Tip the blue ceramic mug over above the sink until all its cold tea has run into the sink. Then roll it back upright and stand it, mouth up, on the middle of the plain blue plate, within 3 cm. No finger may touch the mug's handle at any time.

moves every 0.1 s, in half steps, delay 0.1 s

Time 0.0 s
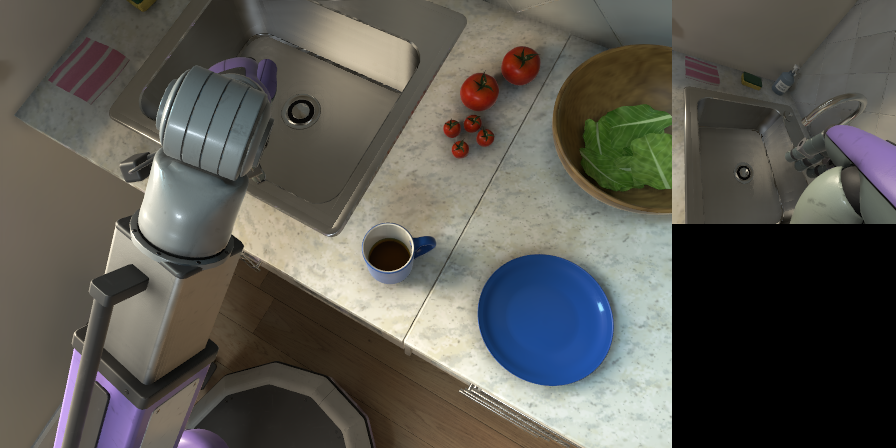C571 R456632325500600500476500597093t515490622i521603619m504605623r487605619l472601598e454598284

hold
R501504497496506502500
R503512492493516505500
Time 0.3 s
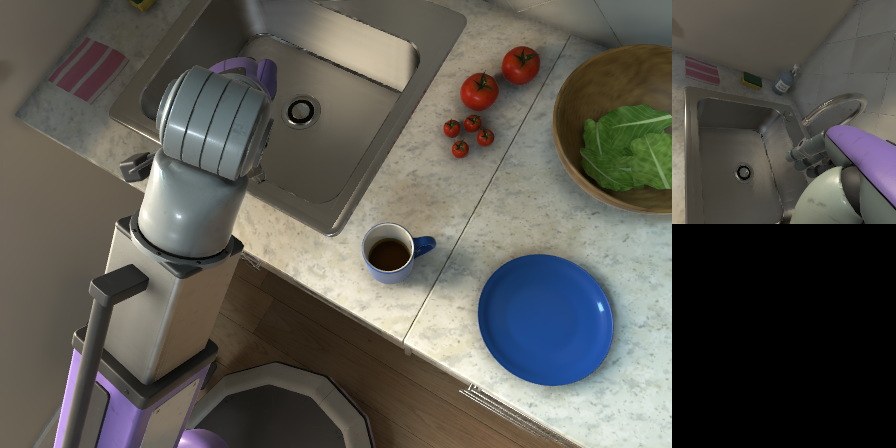C571 R456632325500600499478501597093t515490622i521603619m504605623r487605619l472601598e454598284

R505522487489532509500
R510532483484546513500
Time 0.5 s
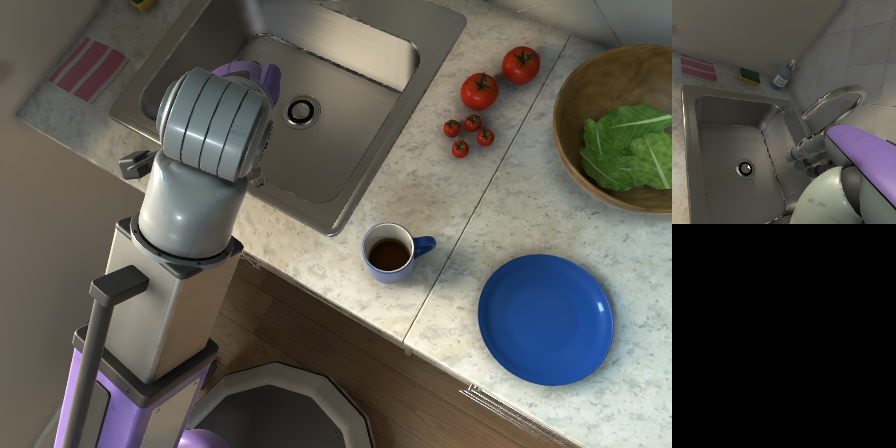C571 R456634324498600497483502599093t515490622i521603619m504605623r487605619l472601598e454599284

R513538479480556515500
R515540479480562515500
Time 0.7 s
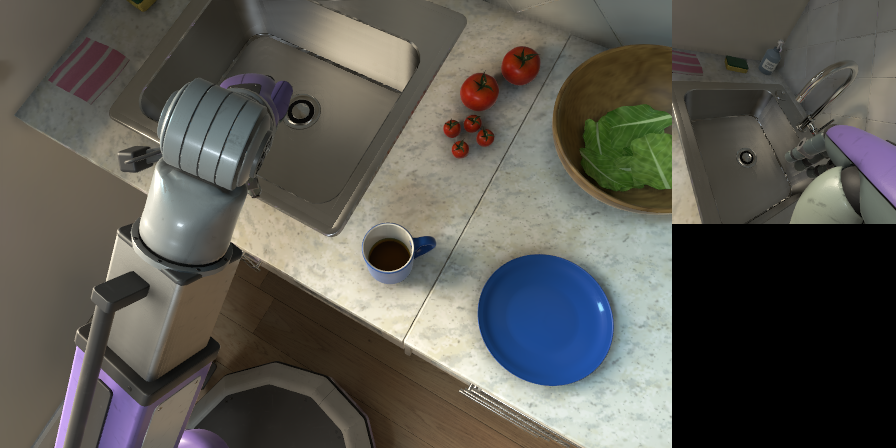C571 R457638322490599491505510599093t515490622i521603619m504605623r487605619l472602598e453602283

R514540477481564512500
R514540477483566511500
